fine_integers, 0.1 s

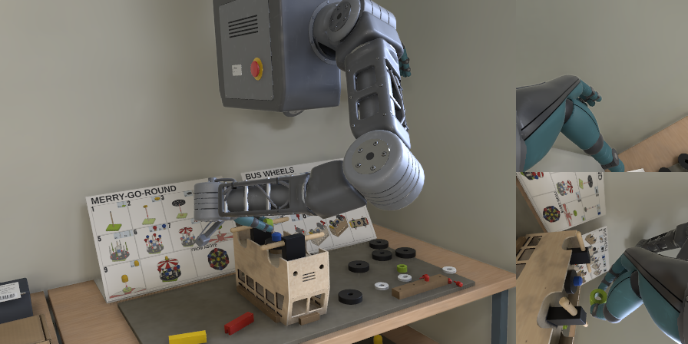R -82 -42 246, 80 3 -59, 17 95 27, 13, tips 15 27 124, 16 65 125, 6 45 63, -10 43 55. L 495 190 552, 0 0 -100, -100 0 0, 96, tips 15 12 123, 21 -106 124, 4 -106 125, -13 -107 122. Base. Camera -603 -1075 589, 43 88 -19, 89 -45 -6
-8205,-4154,24574,3473,21863,2097,1292,1531,2695,12433,1609,6483,12522,635,4491,6257,-988,4288,5539,49538,18975,55205,22214,-22202,-7,9600,1507,1198,12309,2108,-10566,12423,399,-10620,12530,-1253,-10690,12154,0,0,0

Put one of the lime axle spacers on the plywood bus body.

-12792,-4797,22872,2094,20822,1797,0,1571,3546,12236,1709,5635,12300,633,4498,6287,-986,4268,5547,49551,18965,55201,22222,-22202,-6,9600,1508,1198,12309,2108,-10566,12423,399,-10620,12530,-1253,-10690,12154,-18,0,0
